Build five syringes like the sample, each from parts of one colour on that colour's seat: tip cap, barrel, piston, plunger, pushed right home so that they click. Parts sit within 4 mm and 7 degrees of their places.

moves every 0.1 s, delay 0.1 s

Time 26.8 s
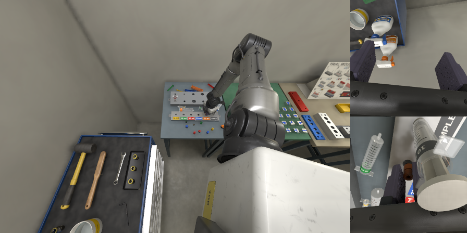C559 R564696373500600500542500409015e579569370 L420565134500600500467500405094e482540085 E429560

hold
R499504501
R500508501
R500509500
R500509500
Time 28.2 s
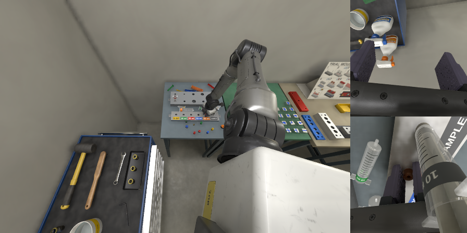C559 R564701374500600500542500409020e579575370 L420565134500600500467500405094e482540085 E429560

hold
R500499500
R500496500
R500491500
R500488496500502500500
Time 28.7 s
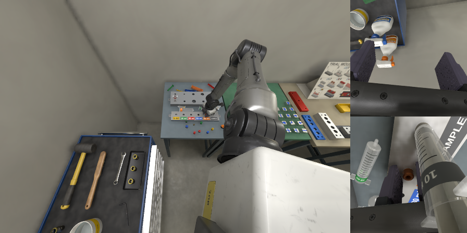C559 R564701373500600500542500409024e579574370 L420565134500600500467500405094e482540085 E429560

R499488489500504500500
R499492477500507500500
R498496464500512500500
R499498455500515500500
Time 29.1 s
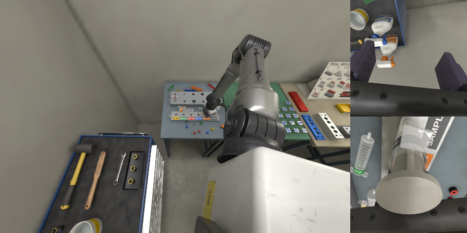C559 R564696368500600500536500407024e580570370 L420565134500600500467500405094e482540085 E429560

R498499451500517500500
R498501452500517500500
R498502454500516500500
R498504462500513500500
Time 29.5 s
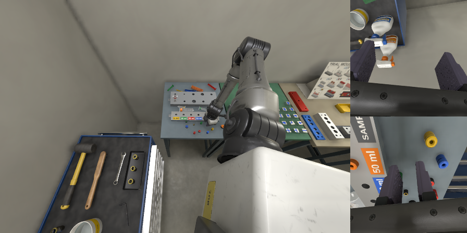C559 R563696348500600500513500401024e580572369 L420565134500600500467500405094e482540085 E429560

R499505475500509500500
R500504487
R500502495
hold
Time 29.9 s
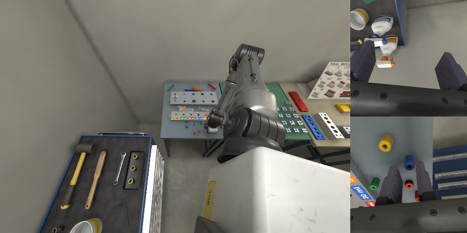C559 R562697336500600500500500400024e579578369 L420565134500600500467500405094e482540085 E429560

R500500501500501500500
hold
hold
R500507501
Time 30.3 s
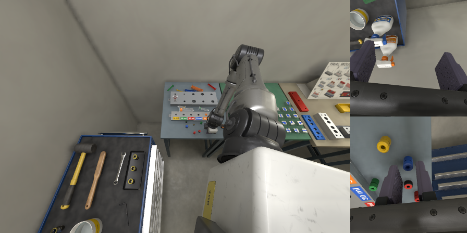C559 R562698336500600500499500400024e579579369 L420565134500600500467500405094e482540085 E429560

R501513501
R500513500
R500509500500500500486
hold
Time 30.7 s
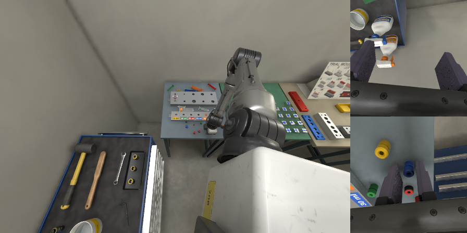C559 R563702336500600500499500400024e578582369 L420565134500600500467500405094e482540085 E429560

R500501500
hold
hold
hold
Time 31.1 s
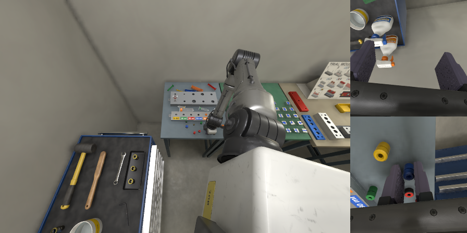C559 R563703337500600500499500400015e578583369 L420565134500600500467500405094e482540085 E429560

R500499500
R500494501500499500495
R499488503
R496484512500496500500
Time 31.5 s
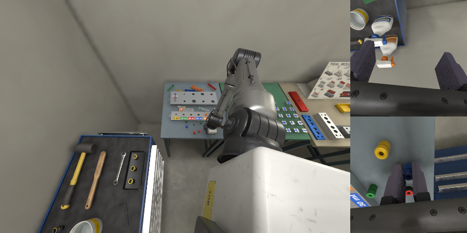C559 R562701337500600500500500400015e578582369 L420565134500600500467500405094e482540085 E429560

R492484522500491500500
R487486535500486500500
R484489544500482500500
R482491549500480500500
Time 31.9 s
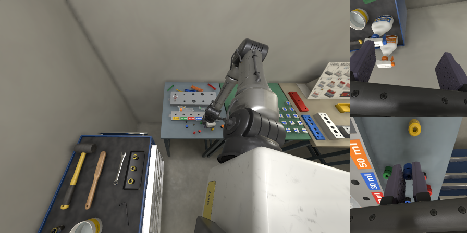C559 R558695348500600500515500401014e580574369 L420565134500600500467500405094e482540085 E429560

R482494549500480500500
R484499545500482500500
R486503538500484501500
R491507525500489500500
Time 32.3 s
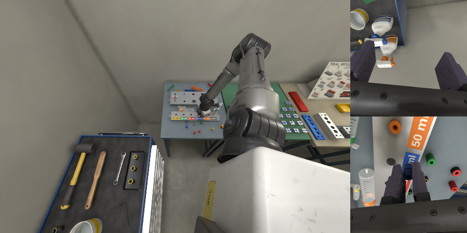C559 R551693368500600500542500409014e579570370 L420565134500600500467500405094e482540085 E429560

R495509513500494500500
R498507504500497500500
R500502501
hold
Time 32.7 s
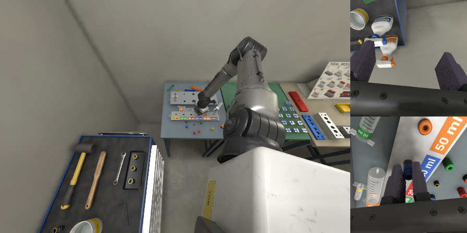C559 R549696374500600500549500413014e578573370 L420565134500600500467500405094e482540085 E429560

hold
R500504500
R500507500
R500509500
R500509500
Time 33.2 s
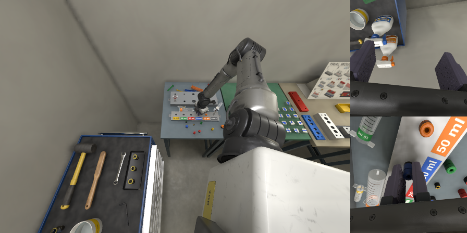C559 R549697374500600500549500413014e578575370 L420565134500600500467500405094e482540085 E429560

R500509500
R500508500
hold
hold
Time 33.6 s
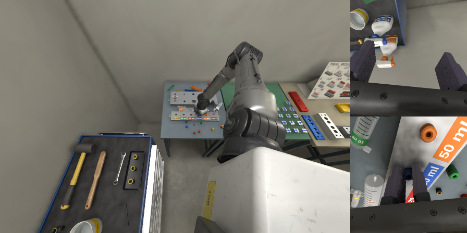C559 R549701374500600500549500413014e577578370 L420565134500600500467500405094e482540085 E429560

hold
R500500500500500500510
hold
hold
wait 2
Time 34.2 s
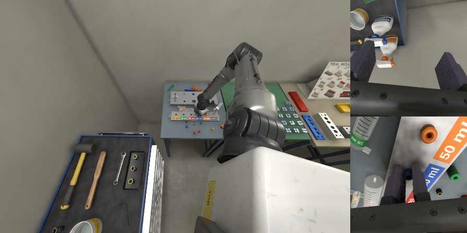C559 R549701374500600500549500413019e577578370 L420565134500600500467500405094e482540085 E429560

hold
R500497500
R500491500
R500487498500497500500
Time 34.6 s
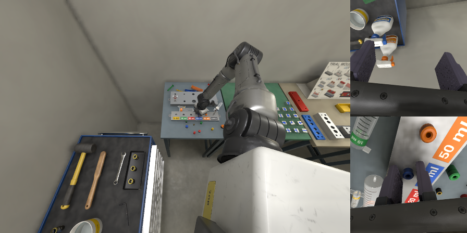C559 R549700374500600500549500413025e577578370 L420565134500600500467500405094e482540085 E429560

R501488494500491500500
R502492487500484500500
R504496480500476500500
R505499476500470500500
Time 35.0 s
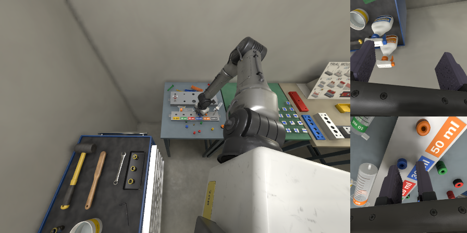C559 R549696370500600500564500423025e578573370 L420565134500600500467500405094e482540085 E429560

R505500476500469500500
R504500476500469500500
R504501477500470500500
R504504480500475500500
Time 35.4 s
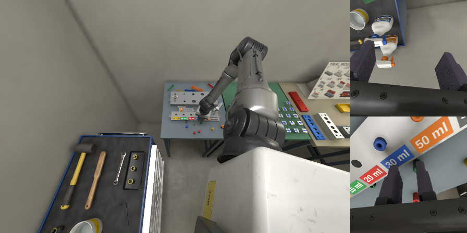C559 R551696359500600500592500460025e578573370 L420565134500600500467500405094e482540085 E429560

R503506487500483500500
R501505493499491500500
R501502497
R500500499500499500500
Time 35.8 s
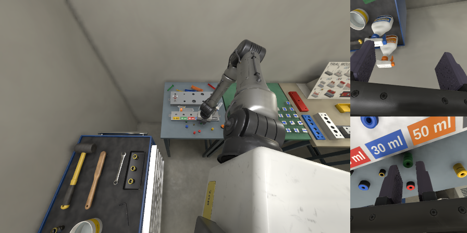C559 R552698354500600500598500482025e578575370 L420565134500600500467500405094e482540085 E429560

R500500500
hold
R500503501
R500509501
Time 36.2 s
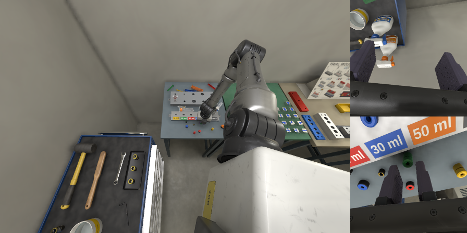C559 R553698354500600500598500482025e578575370 L420565134500600500467500405094e482540085 E429560

R500513500
R500512499
R500507500500500500486
hold
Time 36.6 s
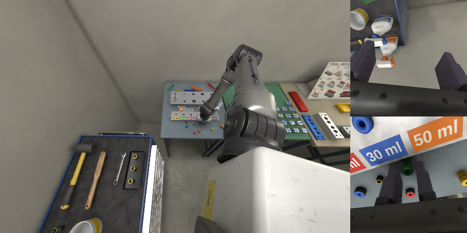C559 R553703354500600500598500482025e577580370 L420565134500600500467500405094e482540085 E429560

hold
hold
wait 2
R500497501500500500495
R500492501500501500504
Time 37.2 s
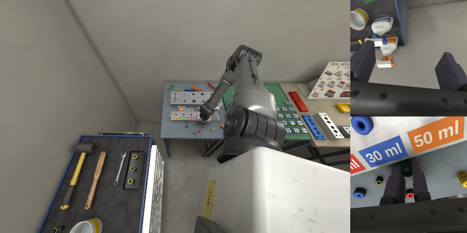C559 R553703355500600500598500482015e577580370 L420565134500600500467500405094e482540085 E429560

R495487503500503500500
R487485506500505500500
R477487512500509500500
R466490518500515500500
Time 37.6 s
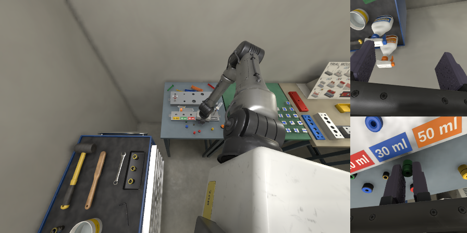C559 R550698356500600500598500478015e578576370 L420565134500600500467500405094e482540085 E429560

R459493521500518500500
R456496523500518500500
R456498522500518500500
R458500522500518500500
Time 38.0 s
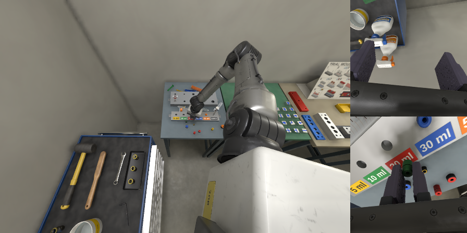C559 R534695365500600500589500455015e575579370 L420565134500600500467500405094e482540085 E429560

R466502518500515500500
R477504512501510500500
R488503506501506500500
R496502502
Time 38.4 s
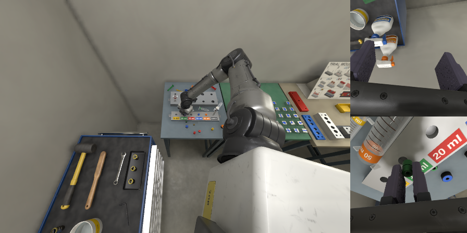C559 R519695372500600500577500437015e571586370 L420565134500600500467500405094e482540085 E429560

hold
hold
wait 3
R501500500
hold
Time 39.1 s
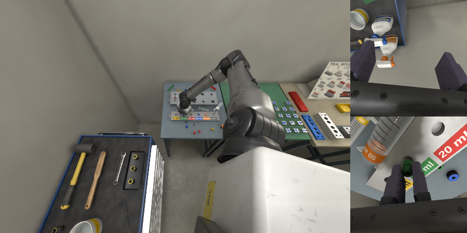C559 R518696373500600500576500435015e570587370 L420565134500600500467500405094e482540085 E429560

hold
hold
R500503500
R500507500
R500509500
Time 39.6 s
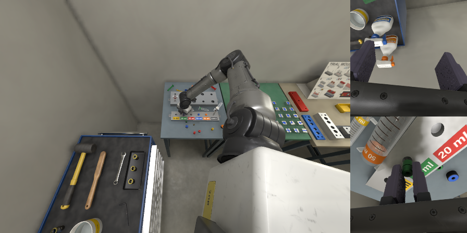C559 R518696373500600500576500435015e570587370 L420565134500600500467500405094e482540085 E429560

R500509500
R500509500
R500508500
R500505500
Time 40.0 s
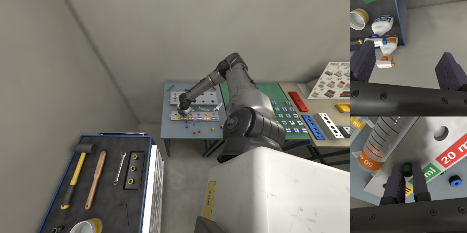C559 R518700373500600500576500435015e569590370 L420565134500600500467500405094e482540085 E429560

hold
hold
R500500500500500500510
R500500500500500500509
hold
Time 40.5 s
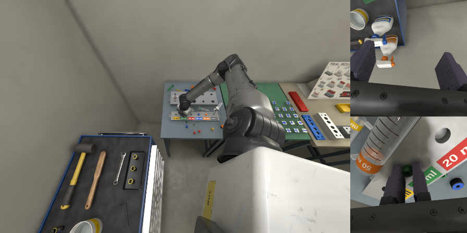C559 R518701373500600500576500435015e569591370 L420565134500600500467500405094e482540085 E429560

hold
hold
hold
R500496500
R500490500
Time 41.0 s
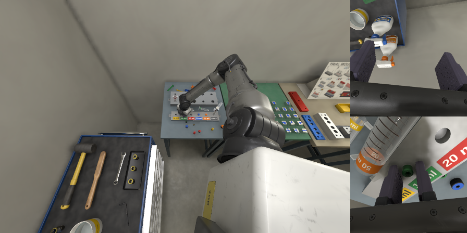C559 R518701373500600500576500435024e569591370 L420565134500600500467500405094e482540085 E429560

R503487496500503500500
R507489487500509500500
R514493475500517500500
R520496463500525500500
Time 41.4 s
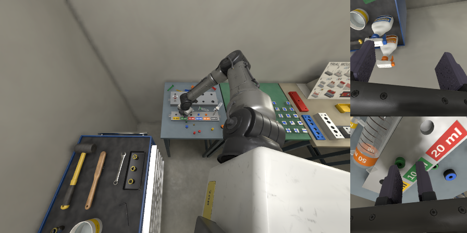C559 R520696369500600500570500428024e571587370 L420565134500600500467500405094e482540085 E429560

R524498456499529500500
R525500453499531500500
R525501453500532500500
R524502455500531500500
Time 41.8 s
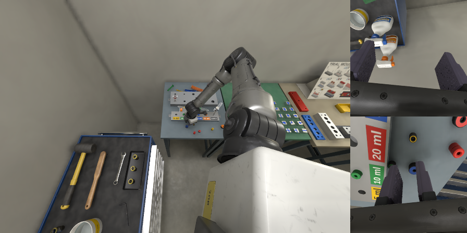C559 R530696350500600500533500406024e574584370 L420565134500600500467500405094e482540085 E429560

R520503463500526500500
R513505475500518500500
R507505486499510500500
hold
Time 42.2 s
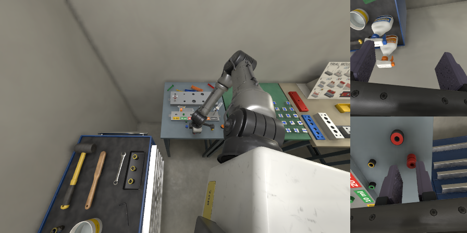C559 R538697336500600500501500400024e576586369 L420565134500600500467500405094e482540085 E429560

R501501500500501500500
R500500501
hold
R500503500
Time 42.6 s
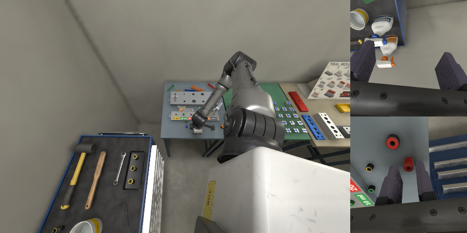C559 R538698335500600500499500400024e576587369 L420565134500600500467500405094e482540085 E429560

R499510500e495507500
R499513500
R499511500
R501507500
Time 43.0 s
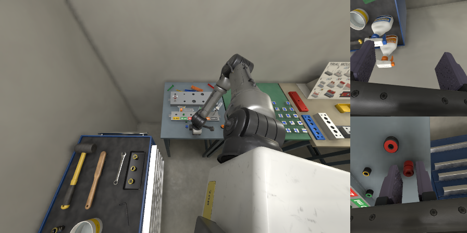C559 R538702336500600500499500400024e574590369 L420565134500600500467500405094e482540085 E429560

hold
hold
R500500500500500500486
hold
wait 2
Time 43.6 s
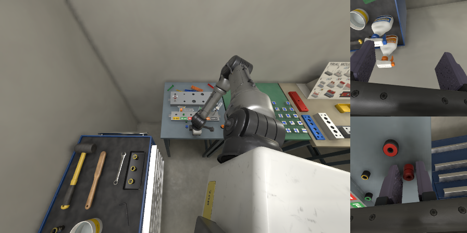C559 R538703336500600500499500400024e574591369 L420565134500600500467500405094e482540085 E429560

hold
hold
R500499501
R500494502
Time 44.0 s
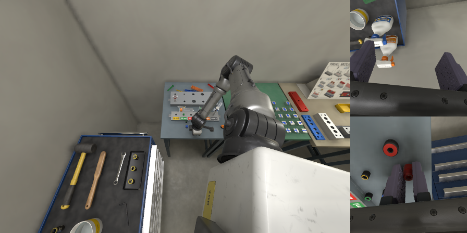C559 R538703336500600500499500400015e574591369 L420565134500600500467500405094e482540085 E429560

R499489506500500500495
R498488521500500500504
R496489536
R495490548
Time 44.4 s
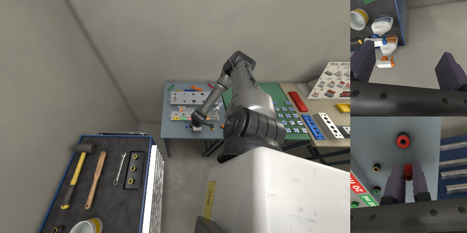C559 R537699342500600500499500400015e575587369 L420565134500600500467500405094e482540085 E429560

R495492554
R495493555
R494495552
R495499539
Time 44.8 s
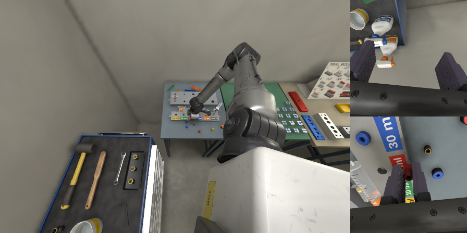C559 R535696364500600499499499400015e576579370 L420565134500600500467500405094e482540085 E429560

R498502525
R499502511
R500501503
hold
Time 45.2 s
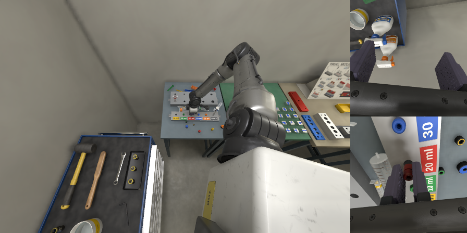C559 R534696374500600500499500400015e575579370 L420565134500600500467500405094e482540085 E429560

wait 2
R500504500
R500508500
R500509500
R500508500
